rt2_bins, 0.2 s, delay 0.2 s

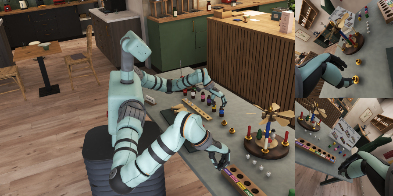R 320 -545 311, 0 1 -100, 100 -8 0, 0, tips 12 36 104, 18 44 105, 3 41 105. L 538 111 150, 0 0 -100, -86 50 0, 34, tips 13 -16 105, 18 -62 106, 3 -63 106. Base. Camera 86 -1211 928, 4 89 -45, 99 -9 -10

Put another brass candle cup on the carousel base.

0 128 128 128 128 128 128 255 128 128 128 128 128 128 128 128 128 142 132 106 127 128 117 147 128 128 128 128 128 128 128 128 128 128 128 128
